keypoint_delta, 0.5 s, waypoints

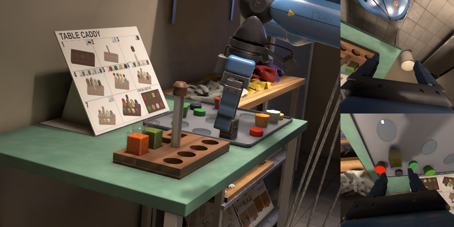R 213 307 1840, -32 94 12, -36 0 -93, 56. L 127 248 1061, -17 98 3, -20 0 -98, 94. Base. Camera 422, 2 23 97, 100 -8 0

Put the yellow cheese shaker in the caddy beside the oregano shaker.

R504545498507500502499500505 L500500500 B500500500
